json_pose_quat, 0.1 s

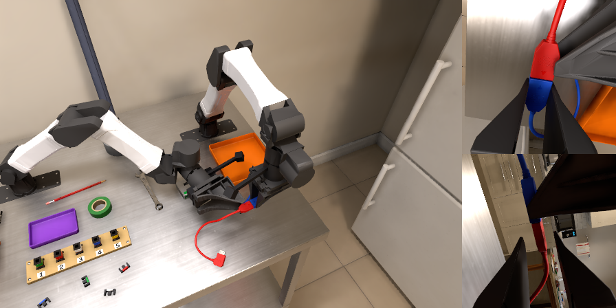R 445 237 917, 98 22 -3, 3 -1 100, 32. L 460 271 925, -3 -1 -100, -100 -8 3, 21. Camera 871 10 1601, -63 29 -72, 42 91 0
{"right": {"position": [0.445, 0.237, 0.917], "rotation": [0.430, 0.453, 0.555, 0.549], "gripper": 0.032}, "left": {"position": [0.460, 0.271, 0.925], "rotation": [0.013, 0.734, -0.679, -0.006], "gripper": 0.021}}

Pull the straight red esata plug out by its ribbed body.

{"right": {"position": [0.456, 0.239, 0.916]}, "left": {"gripper": 0.017}}
